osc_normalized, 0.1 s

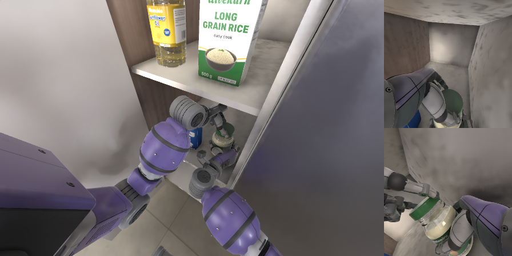R 608 138 54, 78 54 -31, 57 -82 0, 74, tips 15 2 125, 20 91 125, 4 91 125, -13 91 121. L 610 142 146, 30 -52 -80, -86 -50 0, 45, tips 16 -5 124, 15 -85 126, 6 -45 63, -10 -43 56. Camera 238 45 508, 59 39 -71, 55 -83 0

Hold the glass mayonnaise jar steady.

[0.000, 0.000, 0.000, 0.000, 0.000, 0.000, -0.24, 0.000, 0.000, 0.000, 0.000, 0.000, 0.000, 0.000, 0.000, 0.000, 0.000, 0.000, 0.000, 0.000, 0.000, 0.000, 0.000, 0.000, 0.000, 0.37, 0.000, 0.000, 0.000, 0.000, 0.000, 0.000, 0.000, 0.000, 0.000, 0.000, 0.000, 0.000]
